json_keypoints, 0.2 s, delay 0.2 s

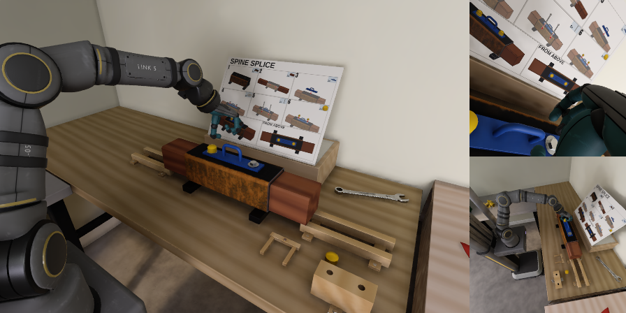R 579 2 1023, 0 0 -100, 87 -48 0, 22, tips 13 15 90, 13 63 92, 6 36 63. Base. Camera 18 -418 1348, 72 50 -48, 57 -82 -2
{"arm": {"points": [578.7, 1.7, 1143.0, 560.8, 11.9, 1022.9, 597.4, -8.4, 1023.0], "thumb": [13.3, 15.3, 90.4], "index": [13.5, 63.3, 91.5], "middle": [5.6, 36.3, 62.6]}, "base": [0.0, 0.0, 0.000]}

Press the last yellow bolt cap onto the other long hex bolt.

{"arm": {"points": [551.6, -125.4, 1142.8, 534.9, -112.5, 1022.8, 568.5, -137.7, 1022.8], "thumb": [13.4, 15.9, 90.4], "index": [13.3, 63.2, 91.4], "middle": [5.6, 36.3, 62.2]}}
